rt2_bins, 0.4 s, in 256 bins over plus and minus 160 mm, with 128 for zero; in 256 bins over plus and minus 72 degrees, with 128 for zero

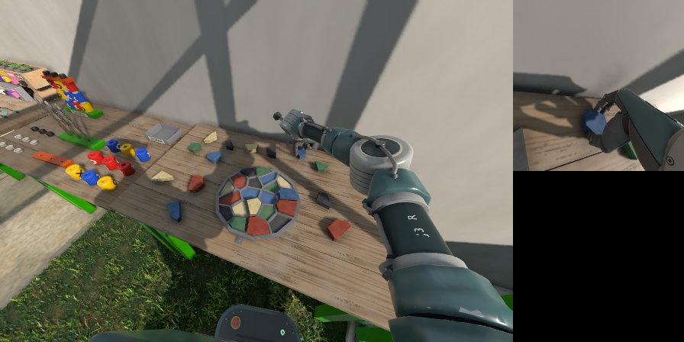R 754 -98 22, -1 0 -100, 71 -70 0, 39, tips 15 21 124, 24 75 125, 6 76 125, -10 40 62, -21 40 56. Base. Camera 133 10 548, 66 10 -74, 15 -99 0

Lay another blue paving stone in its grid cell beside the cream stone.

0 126 129 153 128 128 132 189 128 126 129 128 129 128 128 129 128 128 128 126 127 128 126 128 128 128
